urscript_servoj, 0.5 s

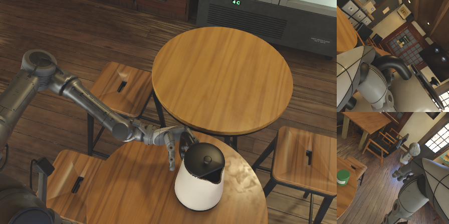R joints 142 40 -90 86 -72 84 -105, 480 91 1522, 0 0 -100, 100 0 0, 104, tips 9 -10 133, 25 112 135, 7 113 135, -11 113 131. L joints -27 77 5 118 126 25 37, 544 552 1173, 82 -58 2, -58 -82 -1, 54, tips 6 32 122, 19 -36 93, 4 -41 111, -11 -35 102. Torso joints 881. Camera 618 -39 2179, -16 57 -80, 95 30 3
servoj([2.4748, 0.6974, -1.5708, 1.5007, -1.2545, 1.4623, -1.8401]) # right
rq_move(0) # right
set_thumb([0.009, -0.010, 0.133]) # right
set_index([0.025, 0.112, 0.135]) # right
set_middle([0.007, 0.113, 0.135]) # right
set_ring([-0.011, 0.113, 0.131]) # right
servoj([-0.4753, 1.3464, 0.0866, 2.0555, 2.1977, 0.4390, 0.6491]) # left
rq_move(122) # left
set_thumb([0.006, 0.032, 0.122]) # left
set_index([0.019, -0.036, 0.093]) # left
set_middle([0.004, -0.041, 0.111]) # left
set_ring([-0.011, -0.035, 0.102]) # left
set_torso([0.881])

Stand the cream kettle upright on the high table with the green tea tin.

servoj([2.4760, 0.6971, -1.5695, 1.5018, -1.2541, 1.4630, -1.8395]) # right
servoj([-0.5677, 1.3314, 0.1652, 2.0564, 2.1443, 0.3979, 0.7076]) # left
rq_move(131) # left
set_thumb([0.006, 0.032, 0.123]) # left
set_index([0.020, -0.035, 0.105]) # left
set_middle([0.001, -0.033, 0.105]) # left
